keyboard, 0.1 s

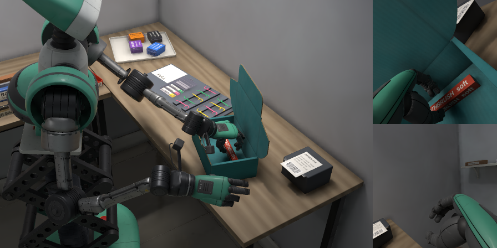R 145 926 931, 68 58 44, 71 -40 -57, 24, tips 15 27 124, 24 66 125, 6 66 125, -10 41 66, -21 39 59. L 158 1080 1279, 17 94 29, -94 25 -26, 31, tips 14 -24 124, 24 -69 126, 7 -70 125, -10 -42 58, -22 -41 52. Base. Camera 1120, 0 61 80, 100 0 0

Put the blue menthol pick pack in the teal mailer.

L> a6 r21 z5 ring 0 0 2 little 0 1 2
